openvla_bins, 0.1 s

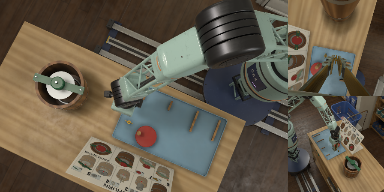R -67 37 1377, -1 15 99, 34 -93 14, 15. Base. Camera 1506, 1 -14 -99

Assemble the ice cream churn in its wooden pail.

117 123 114 128 127 123 0 128 128 128
